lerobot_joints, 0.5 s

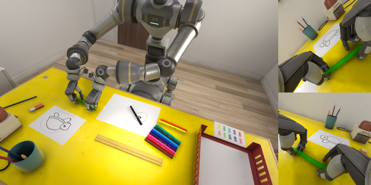R joints 44 49 -31 95 -125 45 -145, 660 -249 752, 1 44 -90, 100 -6 -2, 15, tips 13 21 104, 13 59 105, 5 36 62, -8 34 56, -18 33 50. L joints 84 -4 -87 68 24 -71 75, 671 -157 752, 1 0 -100, -100 9 -1, 7, tips 12 -29 104, 20 -48 105, 5 -50 104, -8 -36 47, -18 -35 43. Torso joints 167. Camera 1059 207 1330, -71 -21 -67, -36 93 9
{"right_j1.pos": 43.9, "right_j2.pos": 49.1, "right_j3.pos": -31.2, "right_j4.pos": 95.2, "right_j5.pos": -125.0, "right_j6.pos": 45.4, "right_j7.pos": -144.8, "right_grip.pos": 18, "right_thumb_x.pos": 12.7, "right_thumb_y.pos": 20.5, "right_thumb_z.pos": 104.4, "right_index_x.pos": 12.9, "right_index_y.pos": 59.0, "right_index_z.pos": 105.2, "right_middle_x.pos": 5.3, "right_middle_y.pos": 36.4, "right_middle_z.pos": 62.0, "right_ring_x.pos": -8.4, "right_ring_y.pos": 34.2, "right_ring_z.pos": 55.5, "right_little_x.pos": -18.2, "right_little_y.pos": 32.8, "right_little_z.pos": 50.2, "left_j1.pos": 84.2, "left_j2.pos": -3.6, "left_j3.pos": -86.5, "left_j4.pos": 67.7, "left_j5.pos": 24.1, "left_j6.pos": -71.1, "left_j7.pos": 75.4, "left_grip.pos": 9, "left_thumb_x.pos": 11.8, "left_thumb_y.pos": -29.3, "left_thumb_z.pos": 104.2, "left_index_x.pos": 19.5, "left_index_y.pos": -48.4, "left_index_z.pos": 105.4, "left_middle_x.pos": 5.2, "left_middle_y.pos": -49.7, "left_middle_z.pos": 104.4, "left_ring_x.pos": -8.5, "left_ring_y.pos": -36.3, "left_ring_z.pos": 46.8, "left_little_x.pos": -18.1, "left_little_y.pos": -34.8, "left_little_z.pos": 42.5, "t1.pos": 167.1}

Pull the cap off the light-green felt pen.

{"right_j1.pos": 44.1, "right_j2.pos": 48.9, "right_j3.pos": -31.4, "right_j4.pos": 94.9, "right_j5.pos": -124.8, "right_j6.pos": 45.6, "right_j7.pos": -145.0, "right_grip.pos": 12, "right_thumb_x.pos": 12.8, "right_thumb_y.pos": 22.3, "right_thumb_z.pos": 104.5, "right_index_x.pos": 13.2, "right_index_y.pos": 52.2, "right_index_z.pos": 105.6, "right_middle_x.pos": 5.3, "right_middle_y.pos": 36.4, "right_middle_z.pos": 62.1, "right_ring_x.pos": -8.4, "right_ring_y.pos": 34.2, "right_ring_z.pos": 55.7, "right_little_x.pos": -17.8, "right_little_y.pos": 33.1, "right_little_z.pos": 49.9, "left_j1.pos": 84.2, "left_j2.pos": -3.7, "left_j3.pos": -86.7, "left_j4.pos": 67.3, "left_j5.pos": 24.1, "left_j6.pos": -71.0, "left_j7.pos": 75.2, "left_grip.pos": 0, "left_thumb_x.pos": 17.6, "left_thumb_y.pos": -66.5, "left_thumb_z.pos": 82.1, "left_index_x.pos": 15.5, "left_index_y.pos": -28.4, "left_index_z.pos": 96.4, "left_middle_x.pos": 4.2, "left_middle_y.pos": -32.7, "left_middle_z.pos": 95.4, "left_ring_x.pos": -8.4, "left_ring_y.pos": -36.5, "left_ring_z.pos": 46.6, "left_little_x.pos": -18.3, "left_little_y.pos": -34.8, "left_little_z.pos": 42.4, "t1.pos": 165.4}
